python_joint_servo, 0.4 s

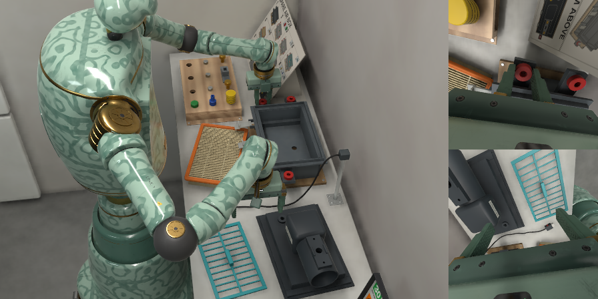R joints 70 68 -67 122 120 -115 -2, 388 -310 219, 1 0 -100, -100 -5 -1, 110. L joints 42 35 -40 95 93 -127 -6, 475 254 94, 1 0 -100, 100 6 1, 29. Torso joints 362. Base. Camera 245 -1229 1397, 5 70 -72, 100 -7 -1
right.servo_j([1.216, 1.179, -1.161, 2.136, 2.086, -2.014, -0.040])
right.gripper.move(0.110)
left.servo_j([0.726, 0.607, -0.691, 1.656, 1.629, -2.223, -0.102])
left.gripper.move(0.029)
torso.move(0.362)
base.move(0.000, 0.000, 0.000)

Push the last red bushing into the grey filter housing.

right.servo_j([1.220, 1.185, -1.160, 2.142, 2.090, -2.015, -0.038])
left.servo_j([0.741, 0.625, -0.707, 1.684, 1.673, -2.247, -0.060])
left.gripper.move(0.000)
